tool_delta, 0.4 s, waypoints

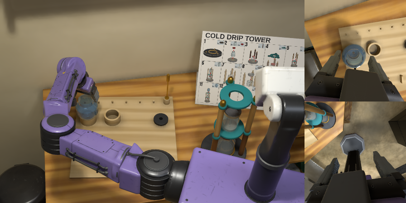R 444 969 778, 0 100 0, 96 0 -28, 94. L -223 1227 1142, 11 94 32, 95 0 -31, 76. Base. Camera 1377, 2 74 67, 100 -2 0

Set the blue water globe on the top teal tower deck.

R500500500 L493500521500500500500 B500500500
